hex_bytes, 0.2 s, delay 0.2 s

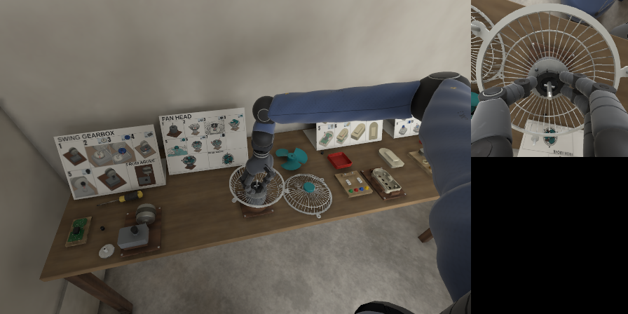R 89 755 587, -1 100 -3, -92 -2 -40, 42, tips 0 -35 176, 15 28 176, -15 33 178. Base. Camera 888, 0 71 71, 100 0 0

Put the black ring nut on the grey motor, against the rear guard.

7F980B8028047ECC83D25800800800800800800800800800800800800
